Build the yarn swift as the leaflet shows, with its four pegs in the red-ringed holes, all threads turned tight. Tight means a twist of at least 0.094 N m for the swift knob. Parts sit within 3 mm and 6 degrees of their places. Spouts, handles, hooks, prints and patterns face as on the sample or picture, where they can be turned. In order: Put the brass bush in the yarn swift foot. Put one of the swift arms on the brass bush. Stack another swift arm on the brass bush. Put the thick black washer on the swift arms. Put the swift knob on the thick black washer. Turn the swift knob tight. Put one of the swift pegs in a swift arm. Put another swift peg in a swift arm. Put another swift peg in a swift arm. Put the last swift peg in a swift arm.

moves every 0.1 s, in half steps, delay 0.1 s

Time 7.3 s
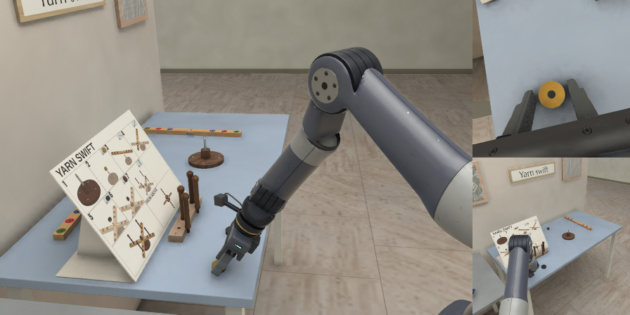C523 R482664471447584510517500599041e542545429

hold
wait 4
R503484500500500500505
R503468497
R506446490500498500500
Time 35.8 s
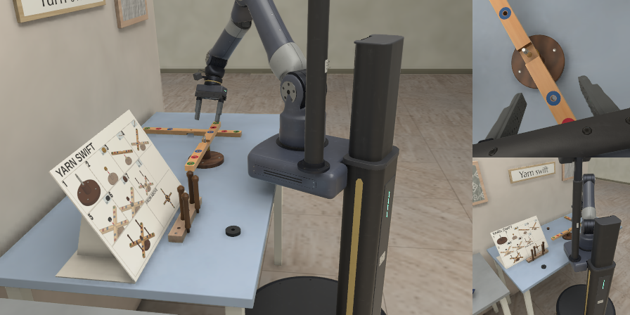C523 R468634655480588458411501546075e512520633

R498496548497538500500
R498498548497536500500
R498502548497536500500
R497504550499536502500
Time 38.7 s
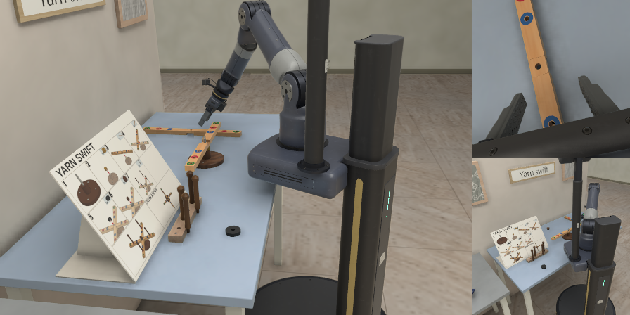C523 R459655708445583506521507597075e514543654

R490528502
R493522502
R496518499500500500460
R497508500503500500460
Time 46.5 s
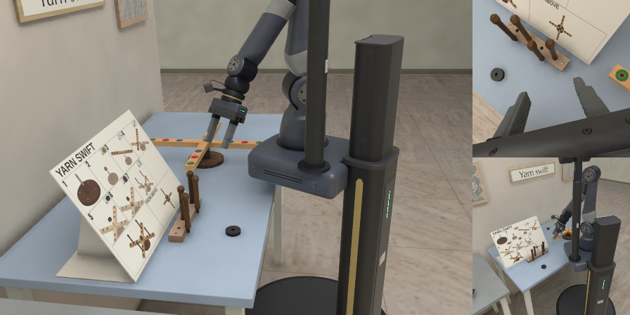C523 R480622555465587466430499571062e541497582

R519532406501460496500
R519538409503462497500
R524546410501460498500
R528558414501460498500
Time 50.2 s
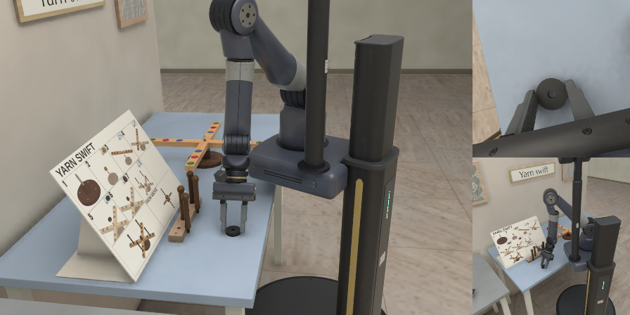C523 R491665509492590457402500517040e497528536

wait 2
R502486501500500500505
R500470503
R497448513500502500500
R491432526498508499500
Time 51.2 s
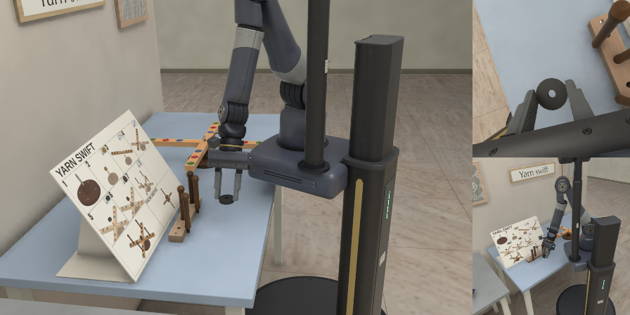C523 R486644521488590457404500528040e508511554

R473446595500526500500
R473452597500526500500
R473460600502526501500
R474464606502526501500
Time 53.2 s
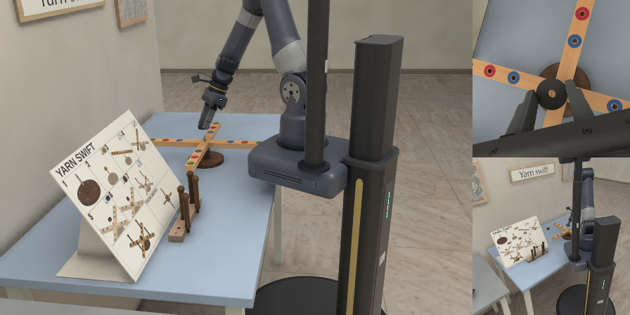C523 R465633631459590484465501594040e519506610

R500516503502502501500
hold
R501500498
hold
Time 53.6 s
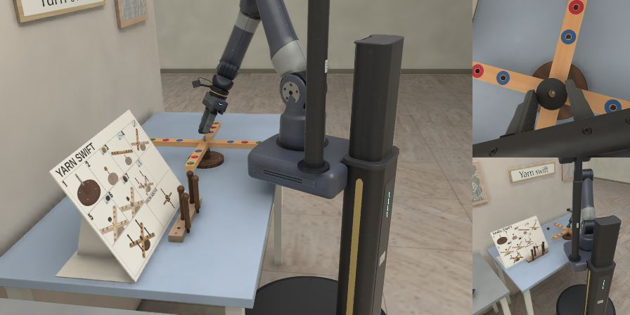C523 R465636632458590485466500594040e516508614

hold
hold
hold
R501500498
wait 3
R501506498
R501514498
R502520501
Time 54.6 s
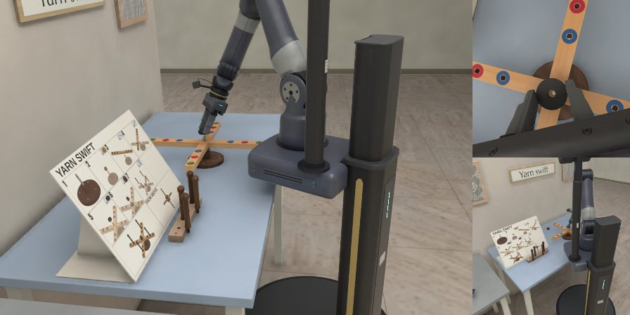C523 R465637631458590485466500594040e515509614

R502520501
R502522501
R503522500
R501520498
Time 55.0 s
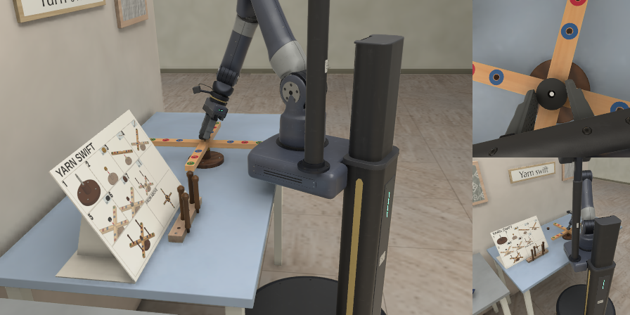C523 R465642632458590485466500594040e512511617

R500514500
R500508500
hold
R503500500
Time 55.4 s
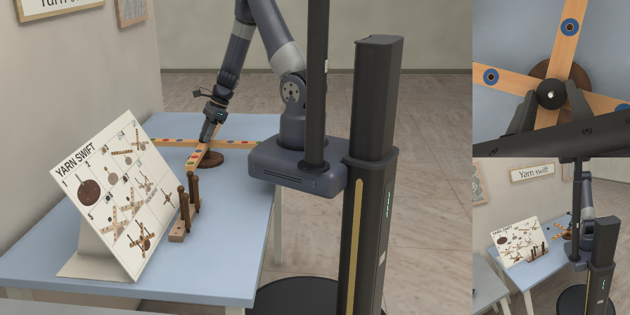C523 R465645632458590485466500594040e510513620

hold
R501500498500500500516
hold
hold
R502498501
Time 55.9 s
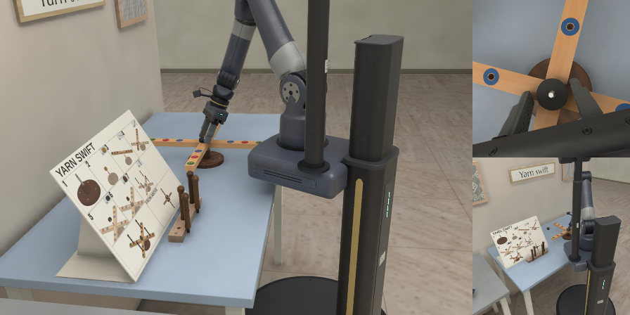C523 R465645632458590485466500594056e510513620

R502496501
R504486501
R509472502500500500495
R512456505500498500500
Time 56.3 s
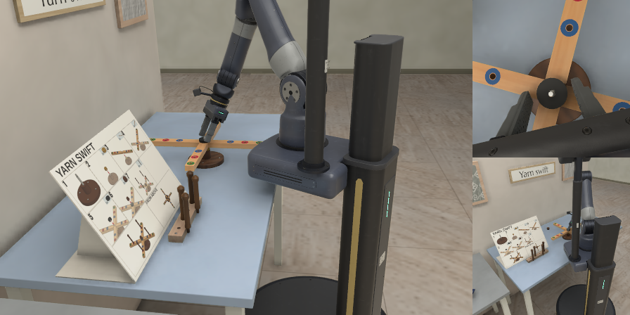C523 R466643632458590485466500594055e511513619

R506446505501496498500
R482450503502490494500
R453460500505480488500
R426474498507472485500
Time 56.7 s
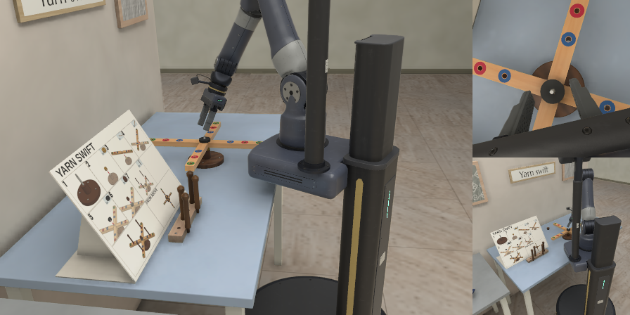C523 R464633633462591484460500592051e517507612

R409486496509468484500
R399498496510468485500
R396506496510468485500
R399510496512468486500
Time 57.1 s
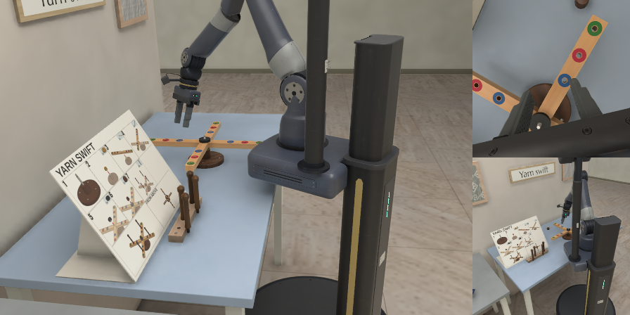C523 R443630632478596484440500580051e506511610

R399516496513466488500
R398522497515466489500
R398528497515468489500
R400534497513470490500
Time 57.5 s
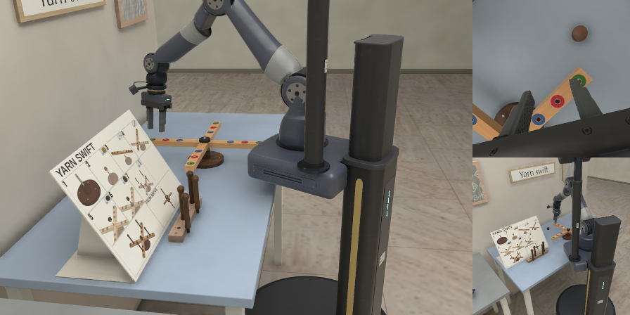C523 R421635632492599490422500562051e489523610

R405542498514470493500
R419554500512474495500
R438560500511482496500
R466550500506490500500
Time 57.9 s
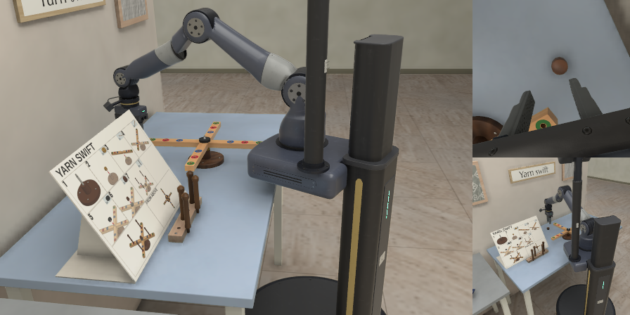C523 R401645631500600498411501545051e472543608

R489530501
R499514502
R502504501502500501500
hold
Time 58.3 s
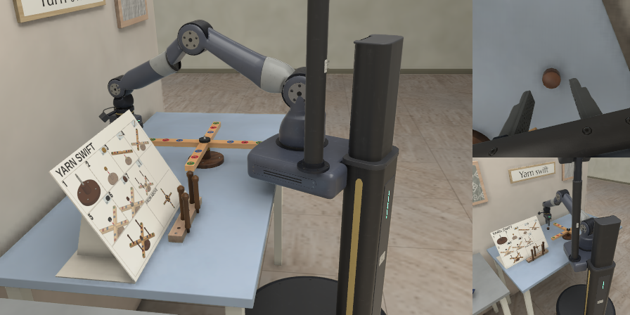C523 R398652631500600500409500542051e467551608

hold
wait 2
R504496501
hold
hold
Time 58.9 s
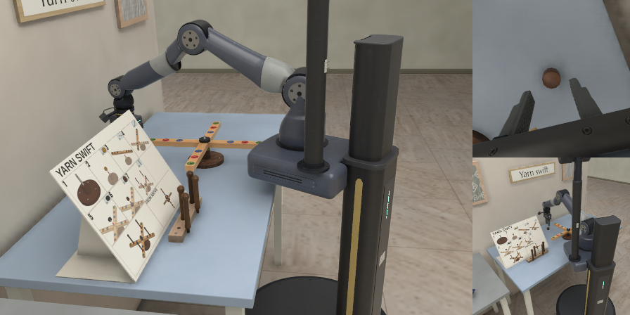C523 R398652631500600501409500542051e468551608

hold
R502508501
R502520501
R502532501
R502538501
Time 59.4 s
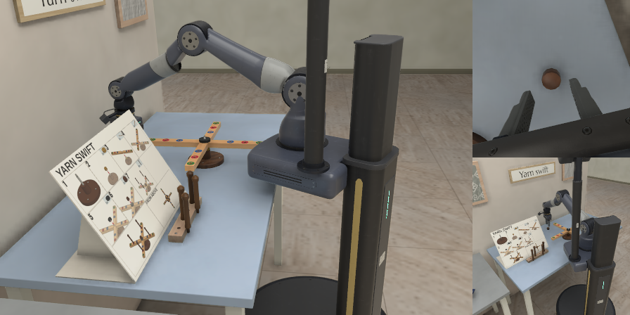C523 R398654631500600500409500542051e467552608

R502536501
R503530500
R503522500
R503518500
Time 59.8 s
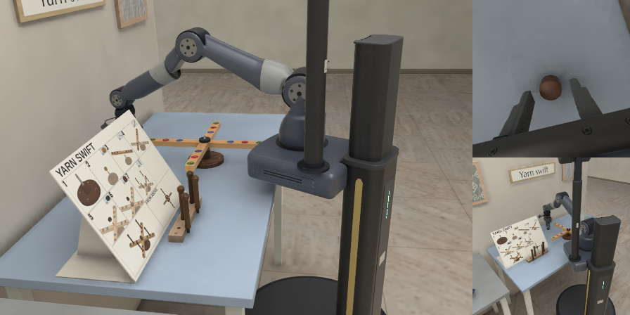C523 R398662632500600500409500542051e465557609

R502510501
hold
hold
R503496500499500502473
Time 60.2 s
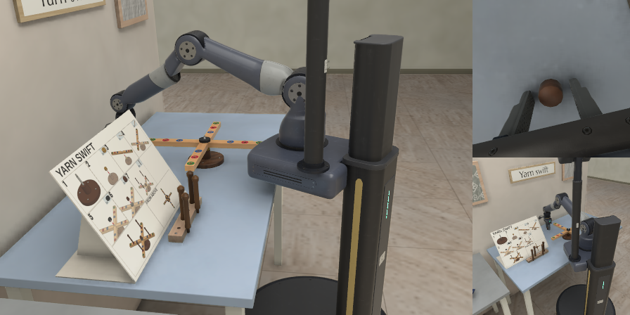C523 R398665632500600501409500542051e464559609

hold
R503498500500500500500
hold
hold
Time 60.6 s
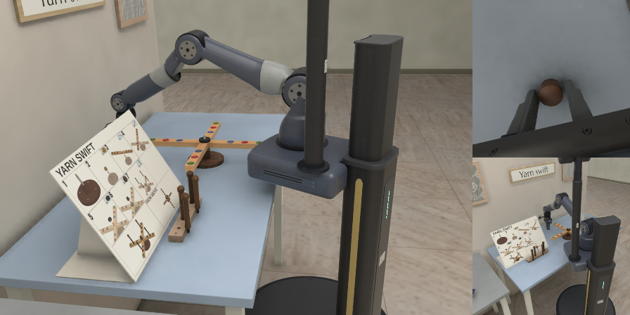C523 R398665632500600500409500542033e465559609

hold
hold
R503498500500500500493
hold
hold
R502498501
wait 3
R503486500
R503470500
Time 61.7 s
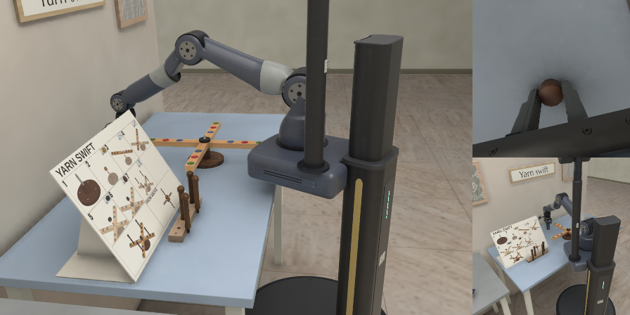C523 R398665632500600500409500542031e465559609

R510448498500496500500
R521432494500490500500
R542420491500482500500
R563418490500474500500
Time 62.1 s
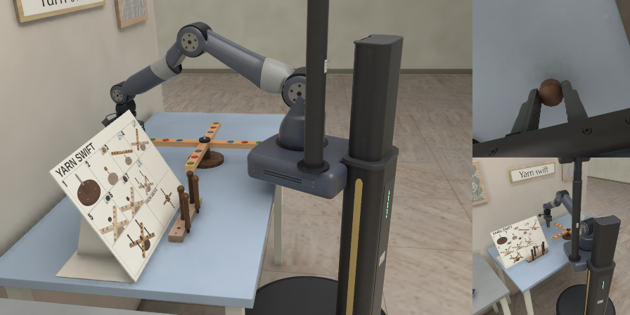C523 R400655631500600500408500539031e468551608

R580426495500468500500
R589438497498464499500
R592450499498462499500
R594458501500462500500
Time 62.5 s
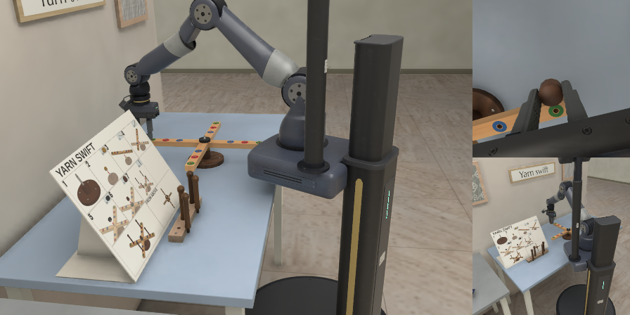C523 R416639629499600500401499517031e480531606

R595466502501464498500
R594472503500464497500
R594478506498462499500
R596482507500462500500
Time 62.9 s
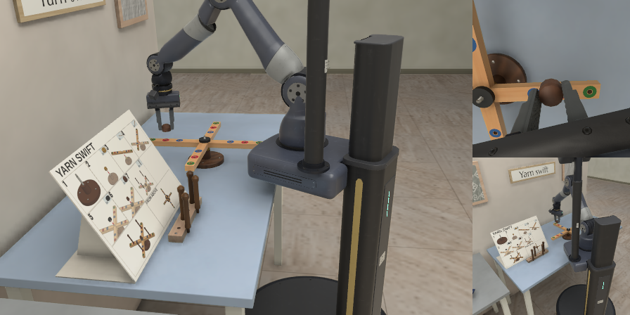C523 R436632630500600500401500489031e494517605

R599490507500464500500
R596500507501464498500
R584516508501468498500
R569528508500474500500
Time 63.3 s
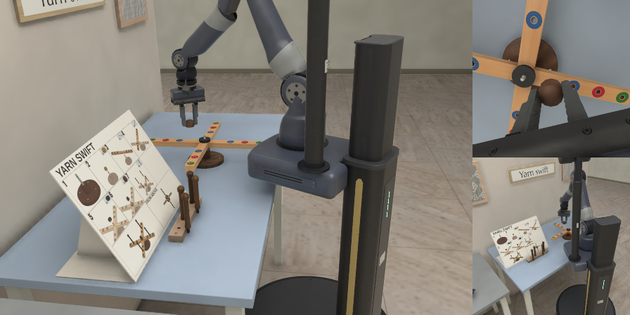C523 R459630631500600501409500458031e508508604

R543530505500484500500
R519526503500488500500
R504516501501470498500
R502504501500446500500
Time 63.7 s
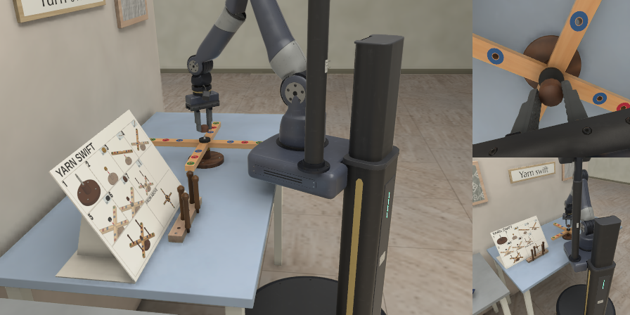C523 R467636632500600500415500448031e508509606

R501500498500420500500
R501500498500402500500
R500500500500394500500
R502498501500392500500
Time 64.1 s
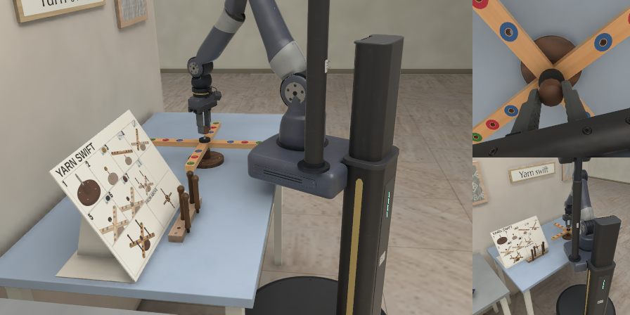C523 R467637632500600500455500411031e508509606

R503498500500392500500
R503498500500392500500
R502500501500390500500
R500500500500390500500
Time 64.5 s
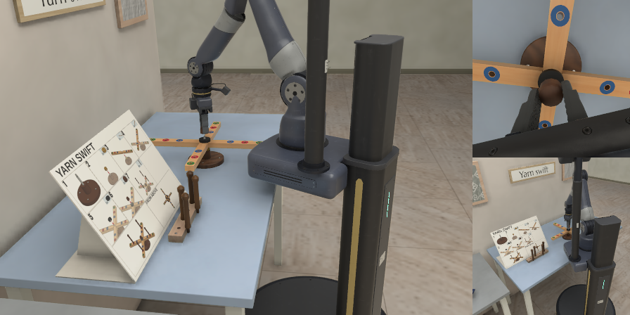C523 R467637632500600500534500406031e508509607

R501498498500390500500
R503498500502392501500
R502500501502392501500
R502500501500392500500
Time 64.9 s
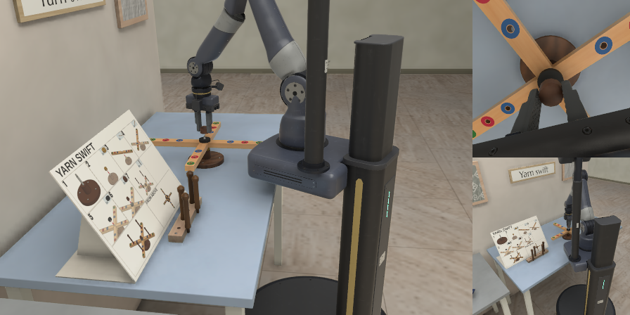C523 R467637632500600500592500461031e508509607

R500498500500392500500
R501498498500394500500
R503498500500410500500
R503500500500432500500
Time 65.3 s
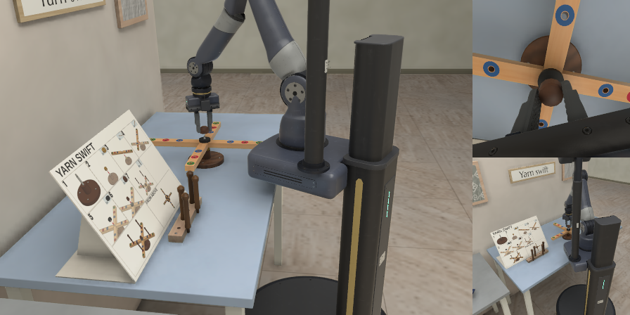C523 R466637632500600500591500541031e508509607

R502500501500460500500
hold
hold
hold
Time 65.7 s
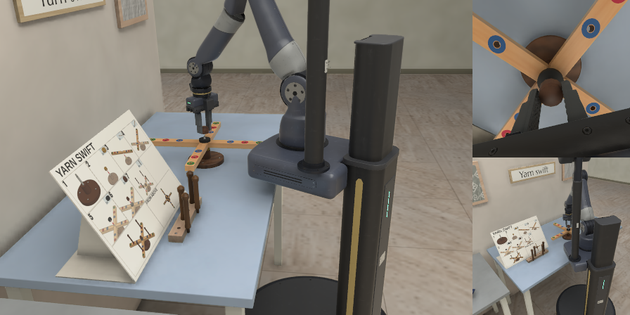C523 R467637632500600500573500568031e508509607

hold
hold
R501500498
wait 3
R501504498
R501510498
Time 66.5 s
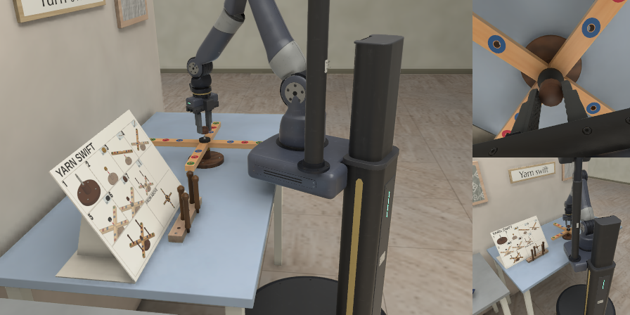C523 R466637632500600500574500568031e507510607

R500514500
R502512501
R502512501
R503510500502504501500
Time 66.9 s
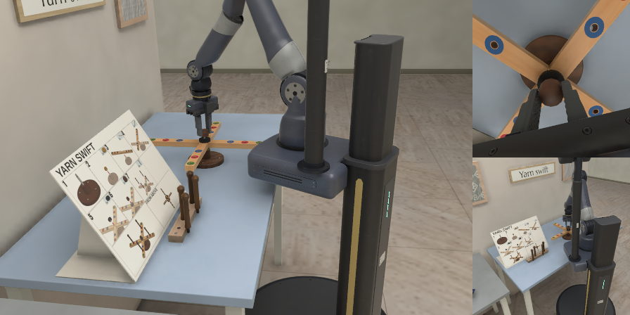C523 R466640632500600500574500568031e506511608

R501506498502526501500
R501502498500554500500
R501502498500582500500
R501502498499600502500
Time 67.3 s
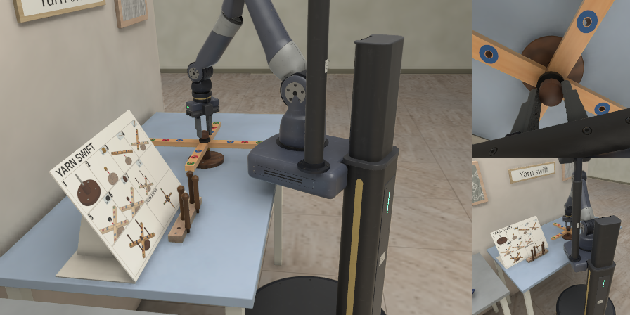C523 R466641632500600501586500551031e505511608

R500502500499606502500
R500502500500606500500
R500502500500610500500
R502502501499608502500
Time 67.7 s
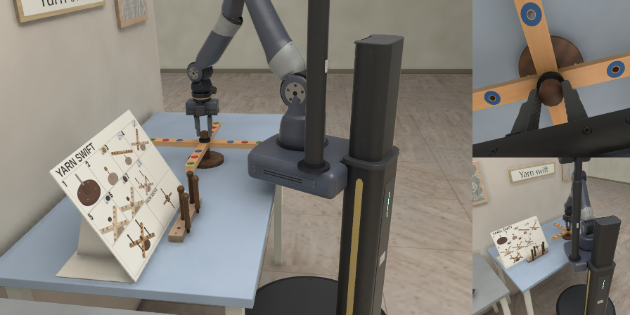C523 R466641632500600501597500477031e505511608

R502502501499610502500
R502502501500610500500
R502502501500608500500
R502502501500608500500
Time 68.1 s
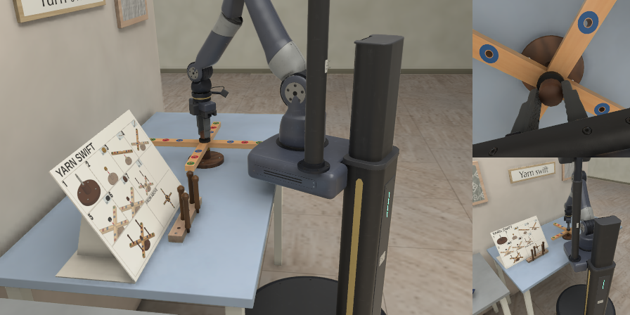C523 R466641632500600500549500413031e505512608

R502502501500608500500
R502502501500610500500
R502502501502610501500
R503502500502610501500
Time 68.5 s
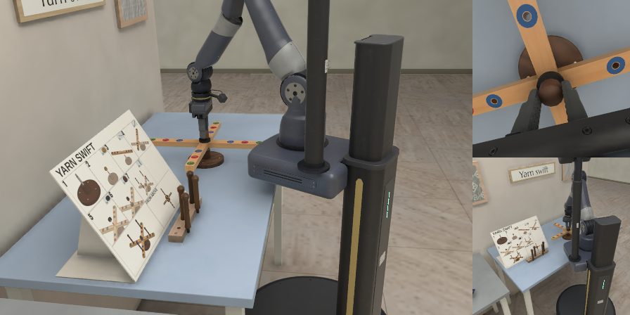C523 R466641632500600500471500404031e505512608

R503502500500610500500
R503502500500608500500
R503502500500608500500
R503502500500608500500
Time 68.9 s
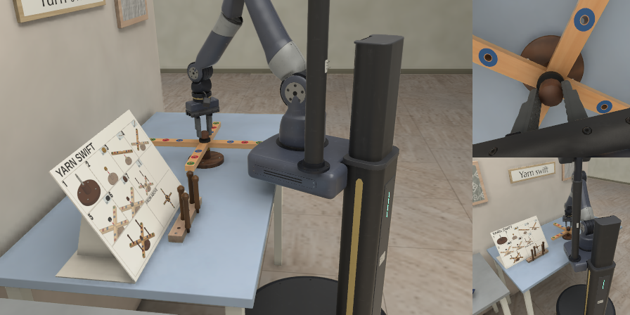C523 R466641632500600500410500456031e505512608

R503502500500610500500
R503502500500612500500
R503502500500608500500
R503502500500608500500
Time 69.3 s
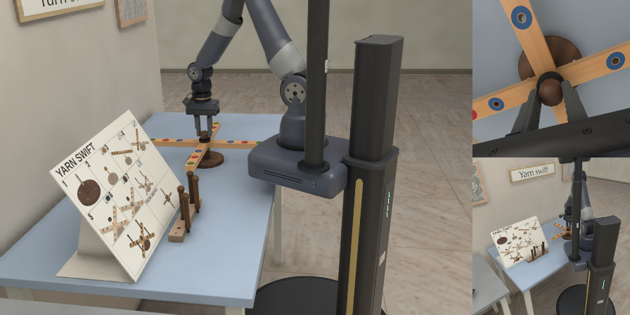C523 R466641632500600500407500536031e505512608

R503502500500608500500
R503502500500610500500
R503502500500610500500
R501502498500606500500
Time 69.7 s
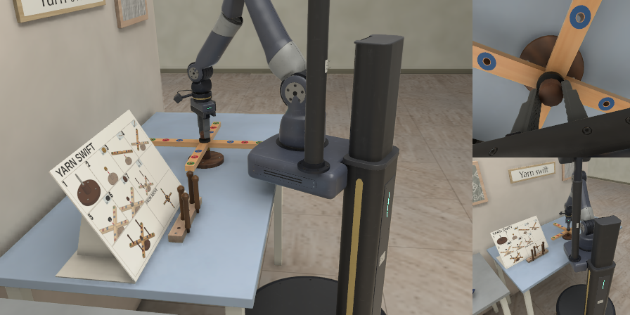C523 R466641632500600500462500592031e505512608

R501502498500592500500
R501502498500572500500
R503502500500540500500
hold
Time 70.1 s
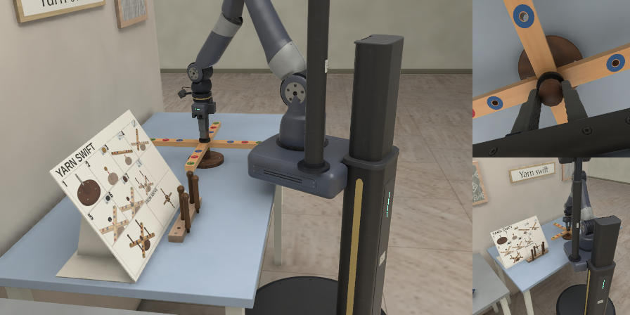C523 R466641632500600500528500596031e505512608

hold
R503502500500474500511
R503500500500444500500
R500500500500418500500
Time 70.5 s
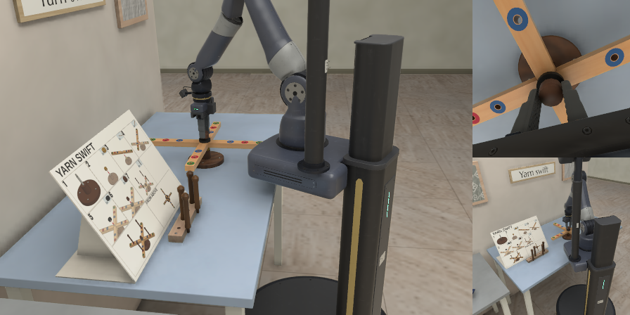C523 R466641632500600500526500596032e505512608

R500498500500400500500
R502498501500394500500
R502498501500392500500
R502498501500392500500
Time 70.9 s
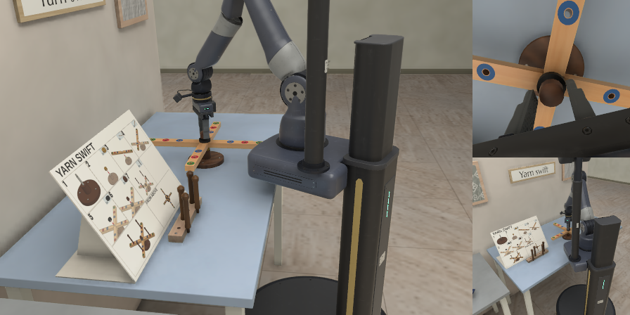C523 R466641632500600500458500591042e504512608

R501498498500394500500
R501498498500392500500
R503500500500392500500
R502500501500394500500
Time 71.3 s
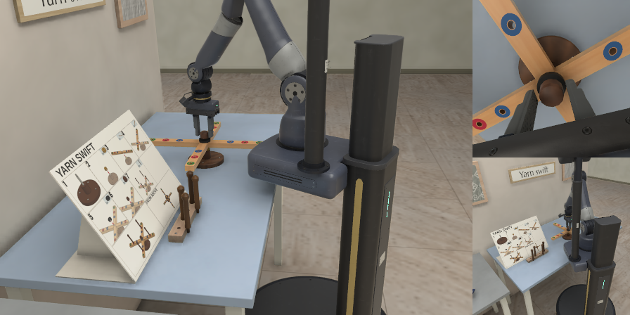C523 R466641632500600501405500532042e505511608

R502500501500392500500
R500498500500392500500
R503498500500392500500
R503500500500394500500
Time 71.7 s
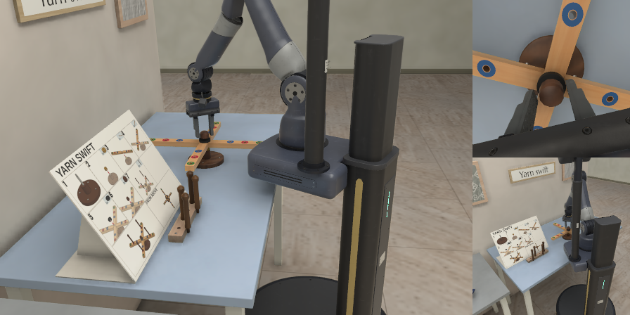C523 R466641632500600501412500453042e505511608

R502500501500394500500
R500500500500394500500
R501498498500392500500
R501498498500392500500
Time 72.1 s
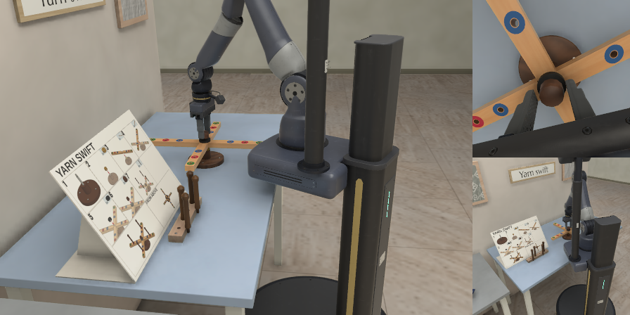C523 R466641632500600500473500404042e505512608

R502498501500392500500
R502500501500392500500
R503500500500394500500
R503500500500392500500
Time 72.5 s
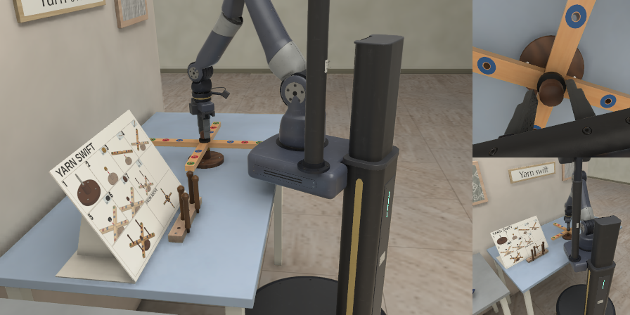C523 R466641632500600500551500414042e505512608

R503498500502392501500
R500498500502392501500
R500500500500392500500
R502500501501394498500
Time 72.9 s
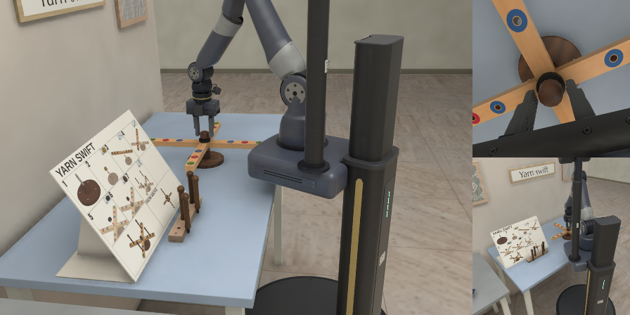C523 R466641632499600500598501479042e505511608

R503498500500396500500
R501498498500410500500
R502500501500436500482
R502500501500488500500
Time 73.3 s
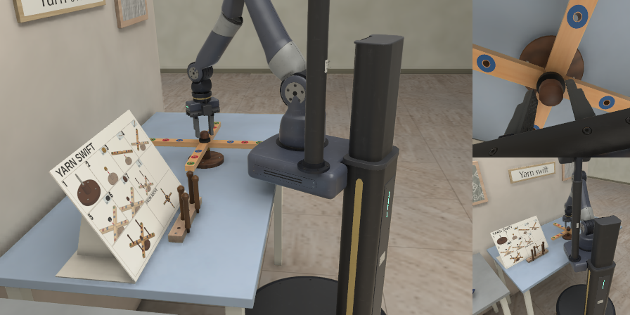C523 R466641632500600500586500551042e505512608

R503500500500540500500
R503498500500580500500
R503498500500600500500
R503498500500606500492
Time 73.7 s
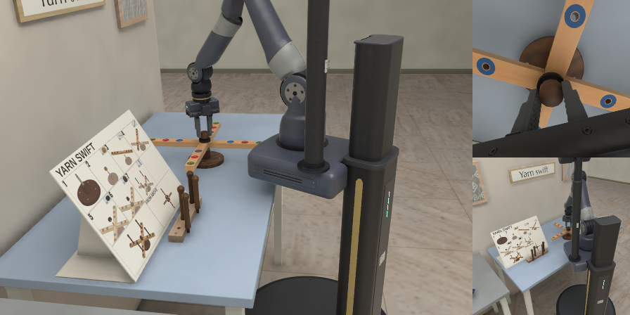C523 R466641632500600500595500532031e504512608

R503498500500606500500
R503498500500606500500
R501498498502608501500
R501498498502608501500
